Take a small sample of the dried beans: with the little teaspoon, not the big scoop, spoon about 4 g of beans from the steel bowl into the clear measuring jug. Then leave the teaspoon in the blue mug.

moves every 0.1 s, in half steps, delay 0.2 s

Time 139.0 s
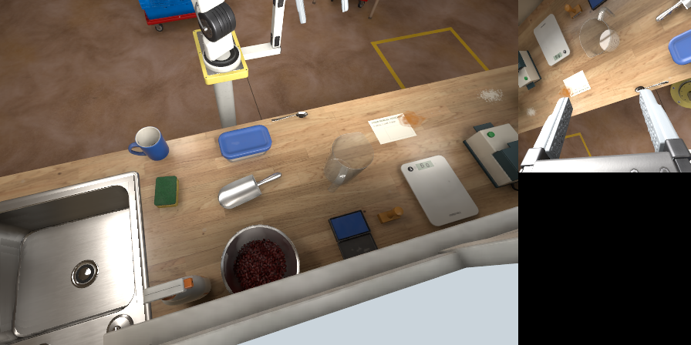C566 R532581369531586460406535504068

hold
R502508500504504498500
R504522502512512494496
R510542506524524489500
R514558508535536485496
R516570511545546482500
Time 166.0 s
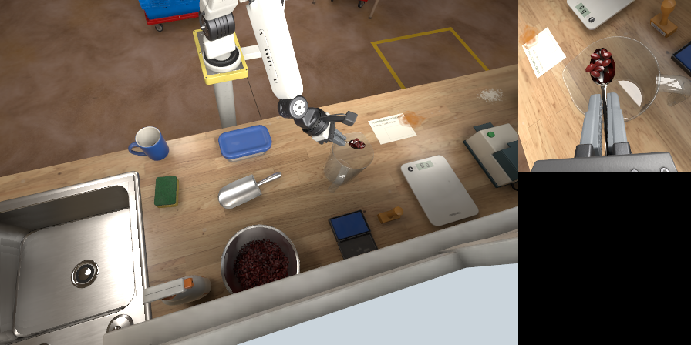C566 R562651341579560491477516404005

R508502514568548492500
R508500512568550494500
R510500510568550494500
R510498508568550492500
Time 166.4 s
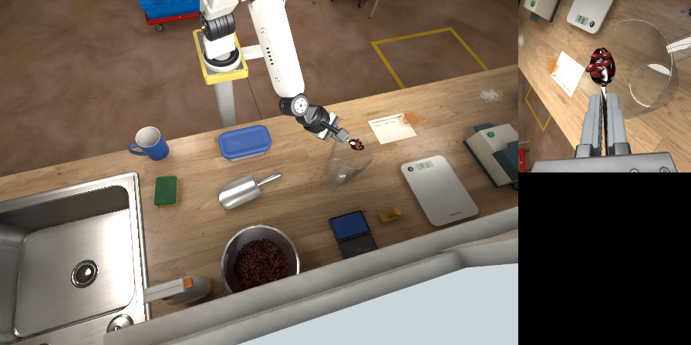C566 R563652344580560492452555431005

R510498506568548492500
R510498502566546494500
R510498500562544494500
R508498500548534494500
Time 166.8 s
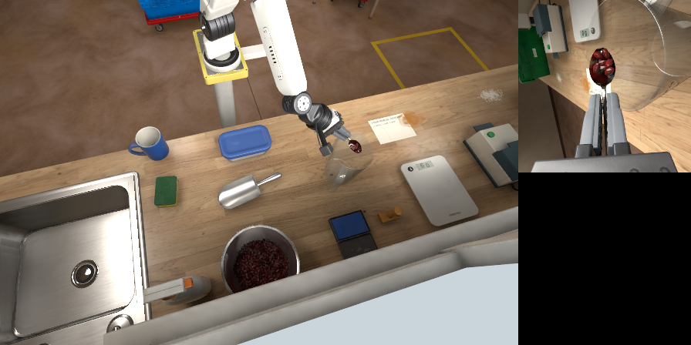C566 R565652346581559493441579486005

R506498500532524497500
R504500500516512497500
hold
hold
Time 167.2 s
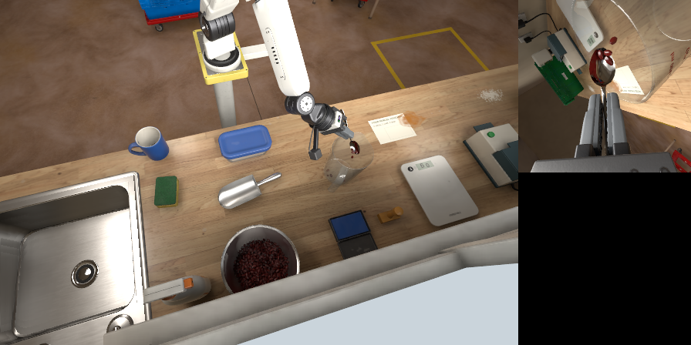C566 R567651346581558493446579530005

R498500500500500500500
hold
hold
hold
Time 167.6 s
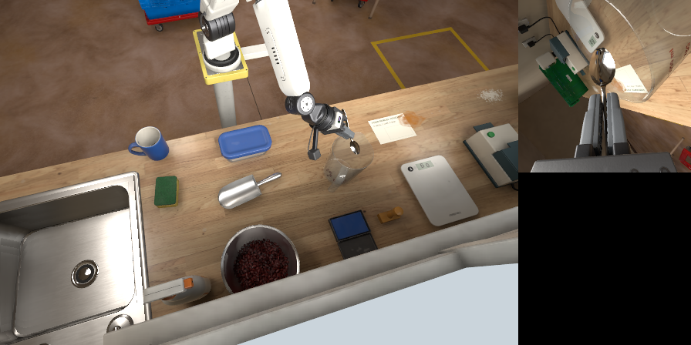C566 R567651346581558493447578532005

hold
R498488498
R494474496496498502500
R478462489488494506500
R457460477476488513500
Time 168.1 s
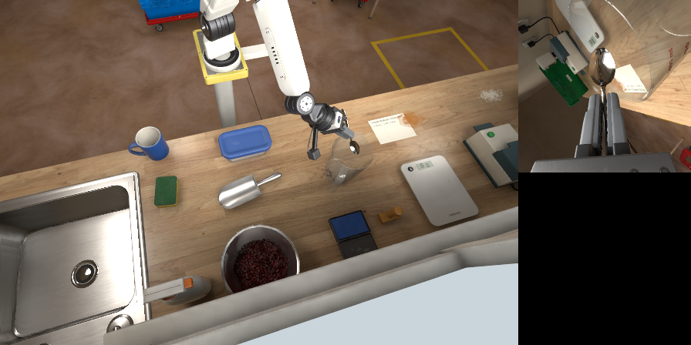C566 R567651346581558493447578532005

R427472465463480519500
R402486457453472528500
R386496456449468534500
R380500458449466536500
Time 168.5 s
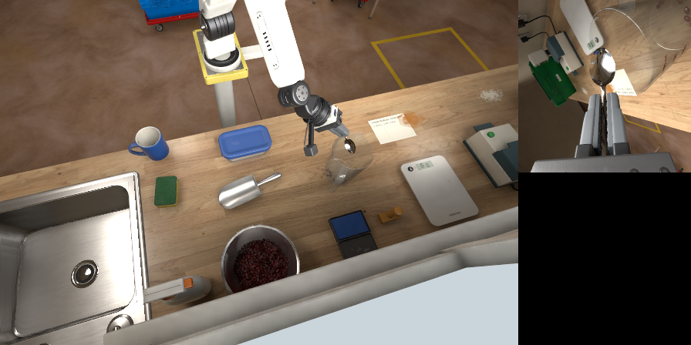C566 R558643341577564490438577514005

R377504462453466538500
R375506466457466542500
R373506472461466543500
R371508476465464543500
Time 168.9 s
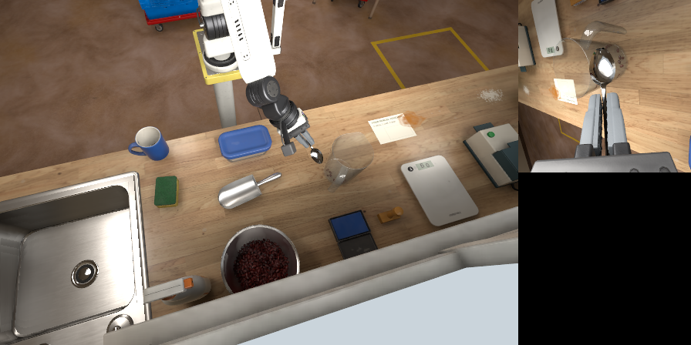C566 R532643332562576481422556471005

R369508483470464545500
R370508491474464547500
R370508497478462547500
R368508503484462547500
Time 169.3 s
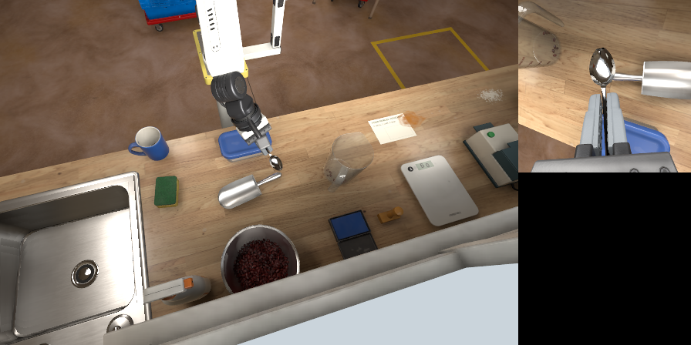C566 R505644327541587473422519440005

R368508509488462548500
R370508515492460548500
R371508523498460548500
R373508528502460548500
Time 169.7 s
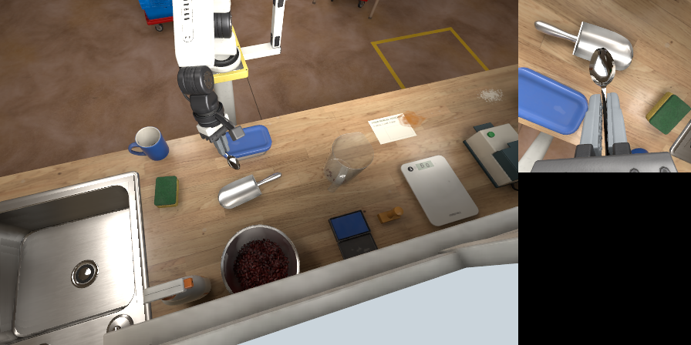C566 R477646328518594470442485420005

R375508536508460548500
R375506542512458546500
R378506548516458545500
R382508556520458543500
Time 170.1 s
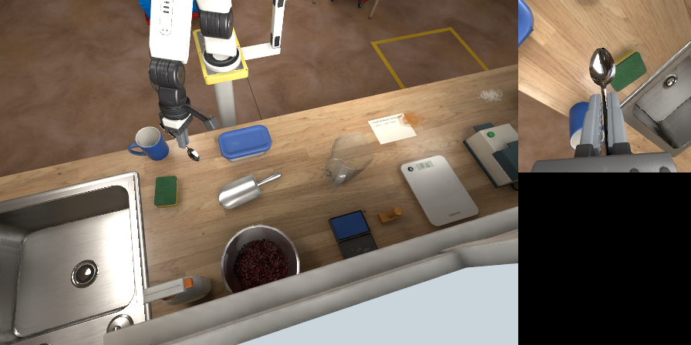C566 R449647334493596472476471407005

R392512558525458541500
R404518557527460537500
R430534546521470527500
R457550534515482516500
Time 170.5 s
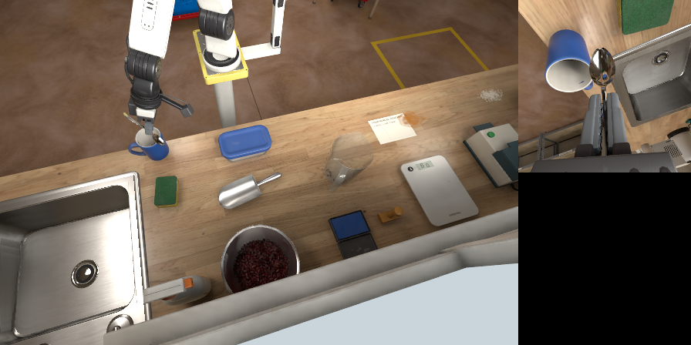C566 R424649345471593480514483402005

R483564519508490508500
R498570508
R506568504
R508560502
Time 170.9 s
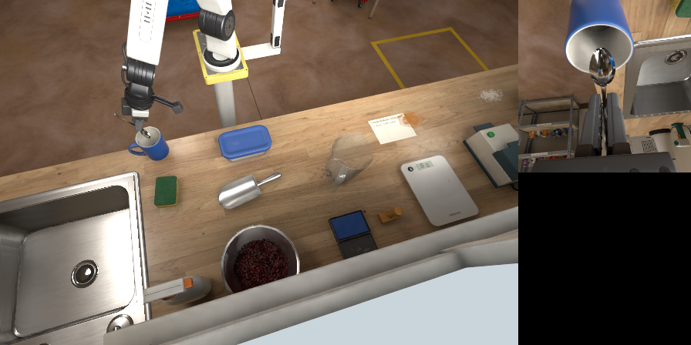C566 R413658353461591485531498405005

R506550502
R504540500
R502530500
R502524500
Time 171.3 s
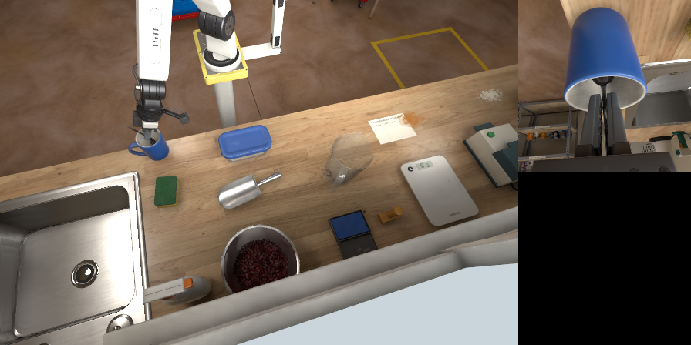C566 R415672353460591485532498405005

R500516500
R500512500
hold
hold
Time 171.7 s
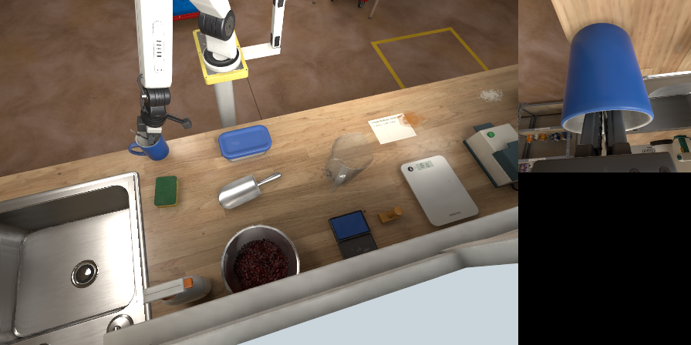C566 R415677353461591485532498405005

hold
R500500500500500500515
hold
hold
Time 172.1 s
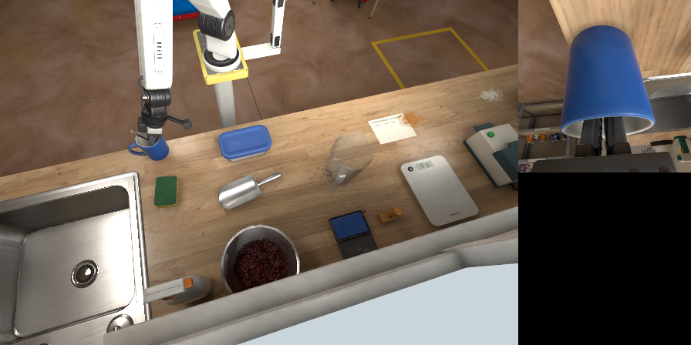C566 R415678353461591485532498405005

hold
R500496500
R502488500
R504474502
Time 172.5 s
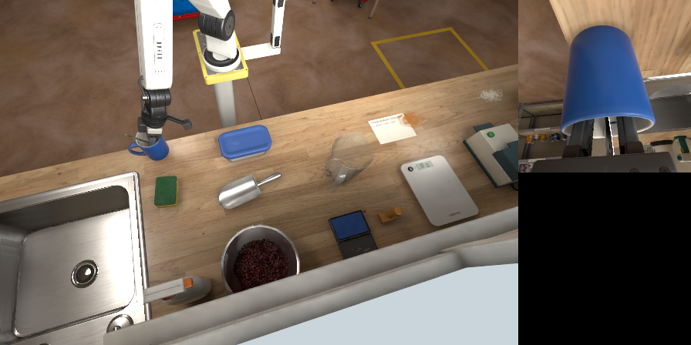C566 R415678353461591485532498405020

R508462504
R510448504502500500507
R510436504
R510424504500500500515
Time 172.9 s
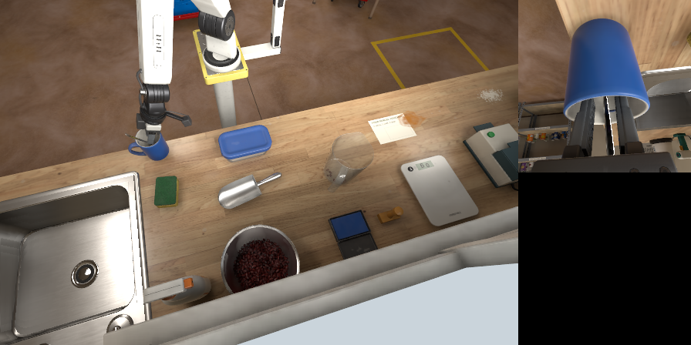C566 R416673354461591485532498405020

R510414504
R508408504500500500518
R506410502
R506424502500500500508
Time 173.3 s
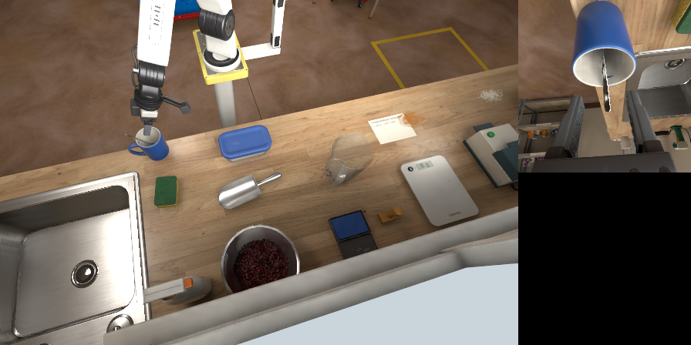C566 R418657355461591485532499405042

R504444500
R502466500
R500486500
hold
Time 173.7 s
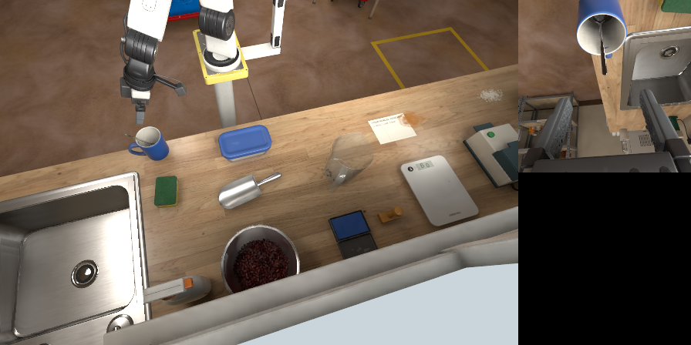C566 R419641355461591485532498405068

hold
hold
hold
hold
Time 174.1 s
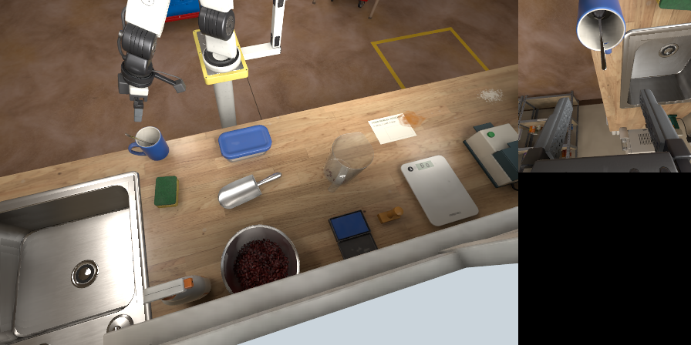C566 R419639355461591485532498405068

hold
hold
hold
hold
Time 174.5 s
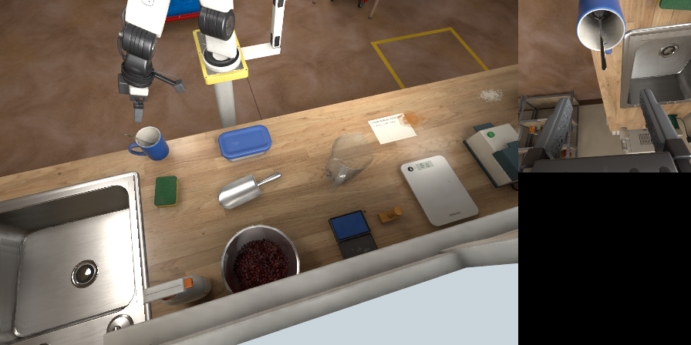C566 R419639355461591485532498405068

hold
hold
hold
hold
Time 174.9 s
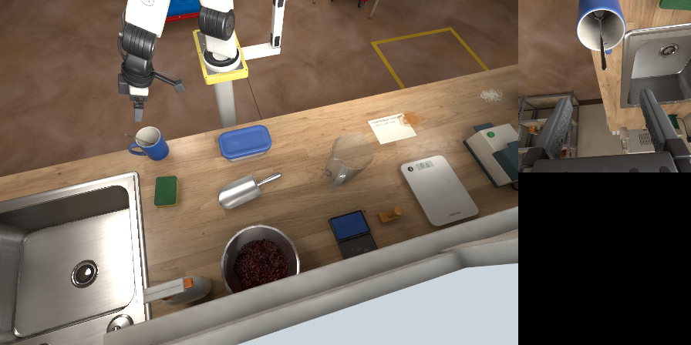C566 R419639355461591485532498405068

done
